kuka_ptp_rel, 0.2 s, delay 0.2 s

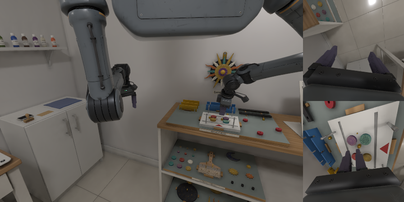R joints -20 51 -14 112 -37 -52 17, 343 -366 86, 34 -8 -94, -80 50 -33, 17. L joints -11 -4 -2 115 -16 -105 46, 359 200 148, 0 0 -100, -50 87 0, 94. Torso joints 615. Base. Camera -425 118 456, 94 -8 -33, -9 -99 -4

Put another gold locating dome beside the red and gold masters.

R: PTP_REL {A1 0.24, A2 -0.16, A3 -0.22, A4 -0.01, A5 0.14, A6 -0.60, A7 -0.26}
